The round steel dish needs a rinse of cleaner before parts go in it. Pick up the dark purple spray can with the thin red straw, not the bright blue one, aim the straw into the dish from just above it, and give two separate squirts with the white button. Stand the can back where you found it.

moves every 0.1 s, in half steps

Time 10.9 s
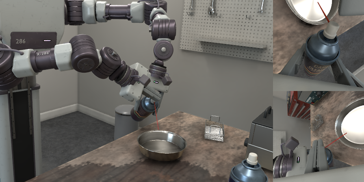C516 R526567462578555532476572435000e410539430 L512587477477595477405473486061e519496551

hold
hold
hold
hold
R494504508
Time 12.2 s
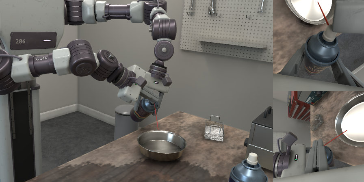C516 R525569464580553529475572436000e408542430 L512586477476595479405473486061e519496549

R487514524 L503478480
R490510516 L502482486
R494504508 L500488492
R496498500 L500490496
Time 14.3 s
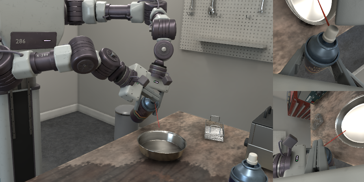C516 R526568463578554532476572435000e409540430 L512586477477595477405473486061e519497551

hold
hold
hold
R477484483498498498500 L502476498498500498500
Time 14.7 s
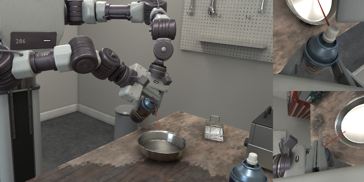C516 R525568462578554532476572435000e409539430 L512586477477595477405473486061e519497551

R459472463494494494500 L512452494492500496500
R447464458488486488500 L526438483482498491500
R443462462484480484500 L539440475474496487500
R443462466481478483500 L553446472470494485500
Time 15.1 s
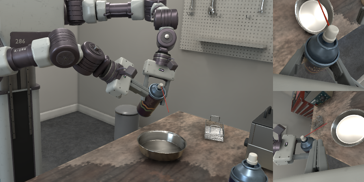C516 R514560453579550535490567426000e400538421 L520574473485591462403479488061e519493558

R445464470482478485540 L561452470468494485500
R449468475484480486540 L565460468468494485500
R453472479486482486540 L567464466466494485500
R462478483492488490540 L567470466465494483500e499518522
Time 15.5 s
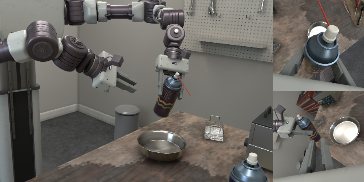C516 R504554448579547540507558419018e389535414 L535566466496580440402487488061e519495566

R470482485496494496540 L569474466467494483500e500520516
R482488493498496498540 L569480466467494483500e502528510
R492494498500498498540 L571484466466494485500
R496502502500500500540 L573496468468496485500
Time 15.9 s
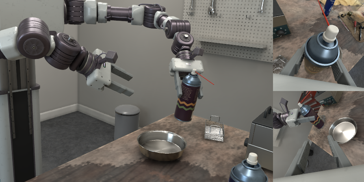C516 R501553446579546541509557418054e386534412 L551563458507563423401495486061e519501570

R498498500500500500540 L573506468470496485500
R496496500500500500540 L569526468478496489500
R496498500500500500536 L561546474
L541556481496498496500
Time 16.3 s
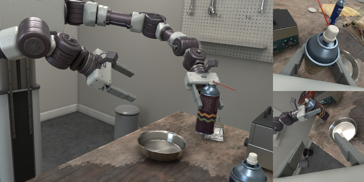C516 R502553446579547541509556418090e386534412 L566571452513552415401500485061e519511563

L522556487
L508552496500500500500
L500542500
L496530500
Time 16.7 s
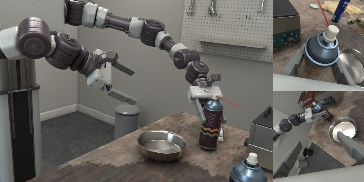C516 R502553447578547541509556418103e386534412 L568582451513552415401500485061e518518556

L496518500
L494506500
L494500500
hold
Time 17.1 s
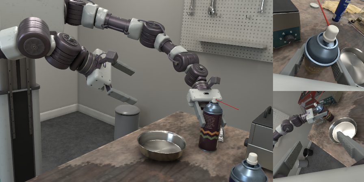C516 R502552447579546541509556418103e386534412 L568583451513551415401500485061e518520555

hold
L496502500500500500512
hold
L496502502502500500500
